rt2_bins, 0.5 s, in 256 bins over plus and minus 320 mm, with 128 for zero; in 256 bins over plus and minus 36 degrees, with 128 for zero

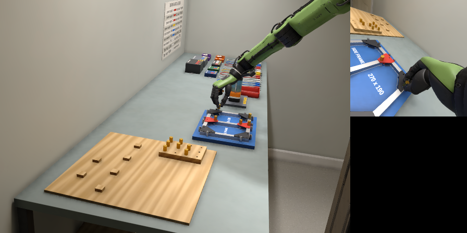R 1 -681 66, 11 5 -99, 82 -56 6, 1, tips 14 39 124, 25 57 126, 6 53 124, -10 43 56. Base. Camera 1280 227 592, -69 -63 -36, -70 72 7

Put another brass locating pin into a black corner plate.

0 128 128 125 129 129 121 255 128 128 128 128 128 128 128 128 128 128 128 128 128 128 128
